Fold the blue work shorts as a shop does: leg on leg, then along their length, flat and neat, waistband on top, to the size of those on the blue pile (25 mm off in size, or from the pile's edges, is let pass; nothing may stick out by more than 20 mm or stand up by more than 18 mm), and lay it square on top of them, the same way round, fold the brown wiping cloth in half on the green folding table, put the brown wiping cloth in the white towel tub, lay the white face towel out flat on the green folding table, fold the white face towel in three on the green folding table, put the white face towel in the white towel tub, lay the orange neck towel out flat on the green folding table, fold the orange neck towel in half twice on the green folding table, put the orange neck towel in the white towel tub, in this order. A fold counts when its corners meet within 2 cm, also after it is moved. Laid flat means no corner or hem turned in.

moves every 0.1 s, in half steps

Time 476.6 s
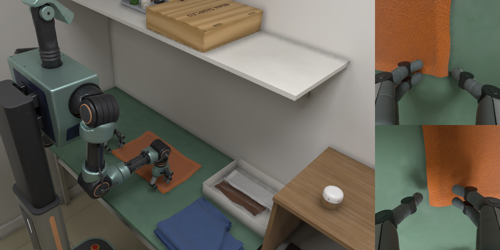C535 R481799555501599513570490570047t500467646i512531647m488531647e423736492 L417799620514599501429511430047t500532645i512469647m488468647e354736562

R500484500 L500486500498500502500
R502480500498500504500 L502480500496500502500
R502478500498500504500 L502478500496500502500
R502480500498500504500 L500480502496500502500
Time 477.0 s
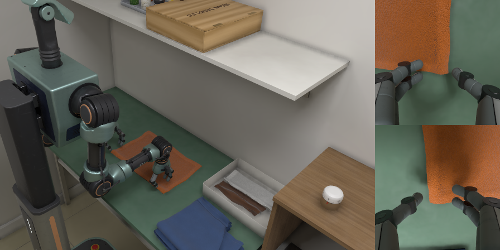C535 R482795556499599512571492570047t500467646i512531647m488531647e425736494 L418795620512599499429508430047t500532645i512469647m488468647e355736563

R500484500 L500484500
R500488500500500502500 L500488500498500500500
hold
hold
